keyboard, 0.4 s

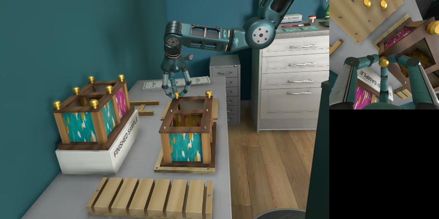R 5 369 978, 0 100 -1, 19 -1 -98, 25, tips 0 -23 151, 17 10 151, -17 10 151. Base. Camera 525, -4 40 91, 99 11 0

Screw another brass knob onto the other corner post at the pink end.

> s1 q42 x1 thumb 0 1 1 index 1 -1 2 middle -2 1 1
